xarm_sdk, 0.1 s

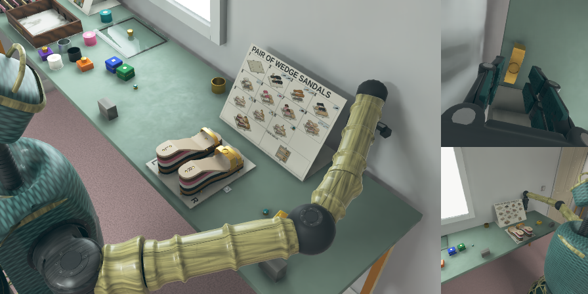R 961 -314 97, 0 0 -100, -100 5 0, 41. Base. Camera -39 -826 1138, 46 54 -70, 76 -65 0
arm.set_servo_cartesian([961.0, -313.6, 97.1, -180.0, 0.0, -93.1])
arm.set_gripper_position(309)
base.move(0.0, 0.0, 0.0)

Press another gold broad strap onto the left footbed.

arm.set_servo_cartesian([961.0, -313.5, 97.1, -180.0, 0.0, -93.1])
